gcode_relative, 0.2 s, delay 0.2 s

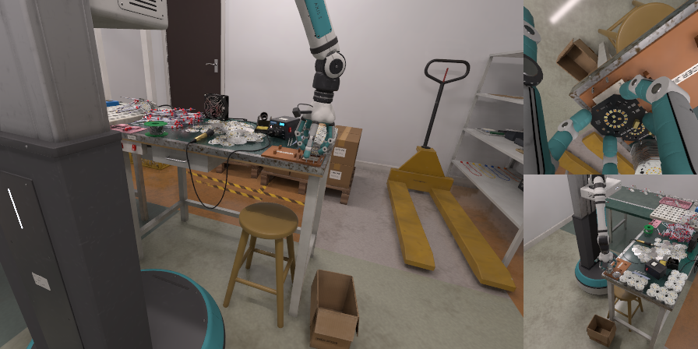R 445 -431 809, 3 7 -100, 100 0 3, 120, tips 0 -110 137, 28 -9 147, 28 38 148, -28 38 147, -29 -10 148. Base. Camera -391 -547 1047, 87 30 -39, 35 -93 6

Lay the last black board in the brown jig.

G91 G1 X-0.1 Y-0.7 Z-6.2 A0.0 B0.0 C0.0 S116.1
